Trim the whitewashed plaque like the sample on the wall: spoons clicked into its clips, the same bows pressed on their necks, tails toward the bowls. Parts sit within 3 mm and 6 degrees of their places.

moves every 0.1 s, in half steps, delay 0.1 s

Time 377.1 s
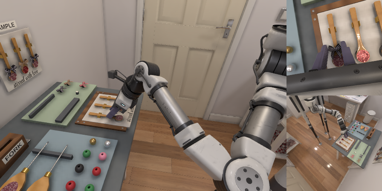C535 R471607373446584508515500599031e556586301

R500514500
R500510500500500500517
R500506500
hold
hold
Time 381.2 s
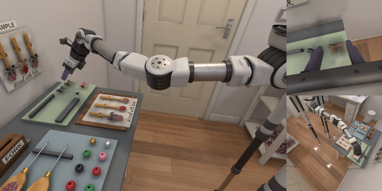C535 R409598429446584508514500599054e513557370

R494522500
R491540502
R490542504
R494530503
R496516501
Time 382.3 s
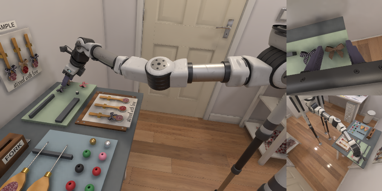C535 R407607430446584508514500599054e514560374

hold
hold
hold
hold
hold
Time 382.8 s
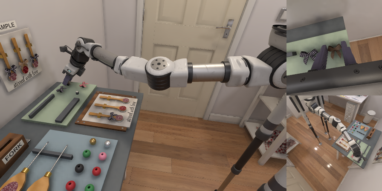C535 R407607430446584508514500599031e514560374

hold
R509482495
R522466486
R545458470
R569464457
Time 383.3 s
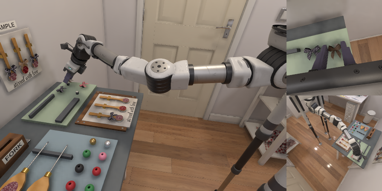C535 R410602428446584508514500599031e514559369

R582474448e515536395
R586482446499500499500e524536401
R588490445
R591494445
R591498445
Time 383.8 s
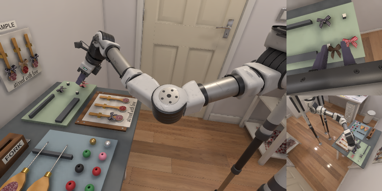C535 R432596414445583508514500599031e518567342

R589500447
R588506445
R588508445
R588512445
R588516448
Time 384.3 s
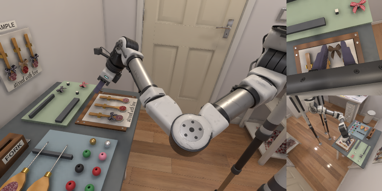C535 R458597398446584508514500599031e533577319

R579520453
R567524458
R547526471
R528524483
R512516492
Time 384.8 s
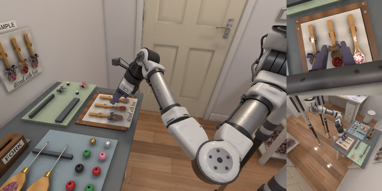C535 R472602389446584508514500599031e544583309

R503506497
R500500500500500500500
hold
R500502500
R499514501
R500526503
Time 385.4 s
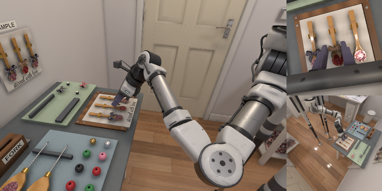C535 R473604389446584508514500599031e546585308

R500528503
R500520500
R500514500
R500510500500500500517
R500506500
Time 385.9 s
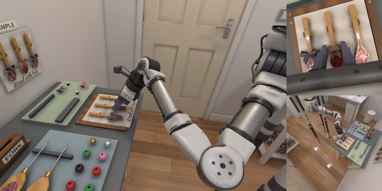C535 R473609389446584508514500599031e547587309

hold
hold
hold
hold
R500496500
R497480500
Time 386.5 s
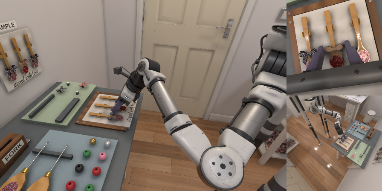C535 R473610389446584508514500599048e548587309

R498464504
R503472527
R507492547
R505508538
R502514514
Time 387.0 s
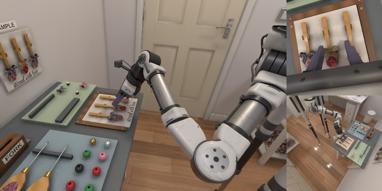C535 R474605395446584508515500599048e542585313

R500516500
R499516499
R500512500
R500512500
hold
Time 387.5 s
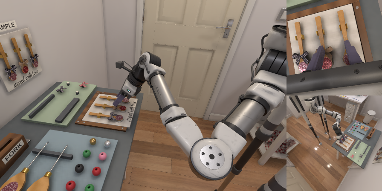C535 R474607396445583508514500599047e542586313

hold
R500496500
R496480501
R480460505
R460448509501500499506
R435456518
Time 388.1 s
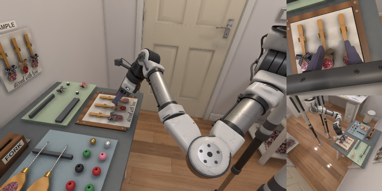C535 R472603396446584508514500599048e540583314

R417468521
R407480525
R403486523
R401492525
R401496525
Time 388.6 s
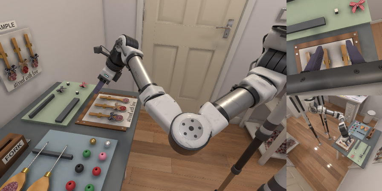C535 R451595402447584508514500599054e528574324

R402500526
R403502523
R401504525
R403508523
R412510522
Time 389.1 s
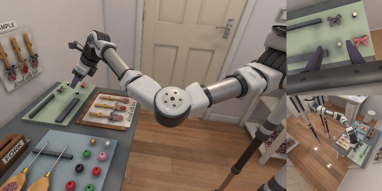C535 R425595409447584508514500599054e519565340

R423510519
R443510514
R463512509
R480508505
hold
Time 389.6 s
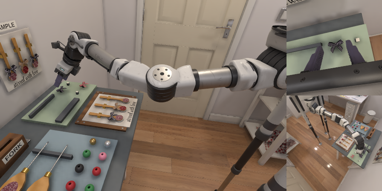C535 R408598413447584508514500599054e514559358

hold
hold
hold
hold
R496522501
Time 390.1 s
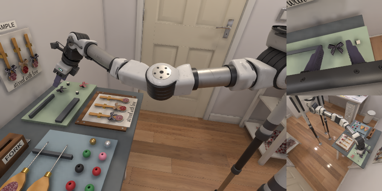C535 R407598414446584508514500599054e514559359

R493540501
R491542502
R494530503
R497518503
R497510500
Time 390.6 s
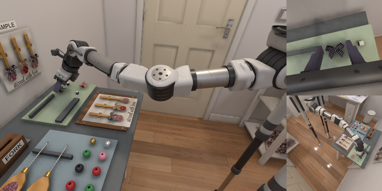C535 R405606414446584508514500599054e514562361

R499504499
hold
R500500500500500500476
hold
hold
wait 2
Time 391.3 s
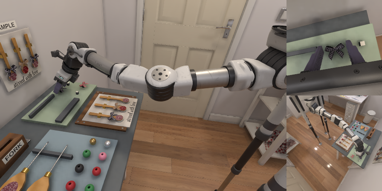C535 R405607414446584508514500599054e514562362

hold
hold
hold
hold
hold
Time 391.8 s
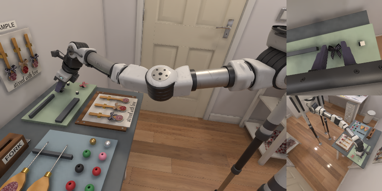C535 R405607414446584508514500599031e514562362

R511482498
R529464496
R557456492
R584462489e520526417
R600474485500500500500
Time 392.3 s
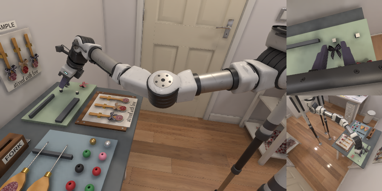C535 R414600413446584508514500599031e515562354

R607482484
R610492484
R610496484
R610502484
R610506484
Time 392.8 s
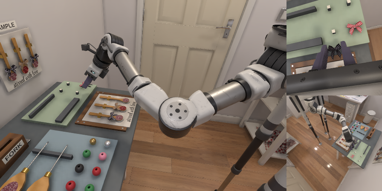C535 R442596408445583508514500599031e523571333

R610512487
R607514487
R598520487
R584524489
R558528493
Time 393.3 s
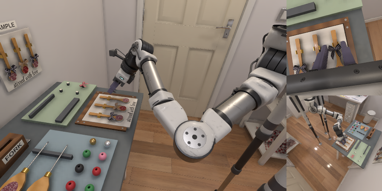C535 R469599404445583508514500599031e533580321

R534526496
R516518499
hold
hold
hold
R499512501500502500500
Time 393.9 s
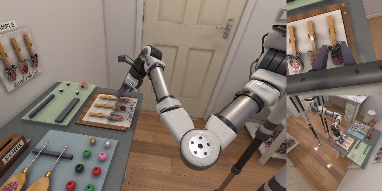C535 R475603404446584508514500599031e537584318

R499526501
R500528500
R501520501
R501512501
R500510500500500500517
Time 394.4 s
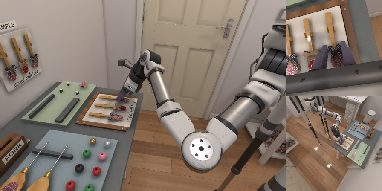C535 R475608404446584508515500599031e539586318

hold
hold
hold
hold
hold
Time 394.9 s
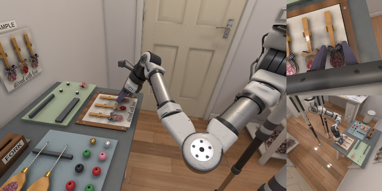C535 R475609404446584508515500599048e539587318

R500496500
R499480501
R497466506
R501474528
R506492546
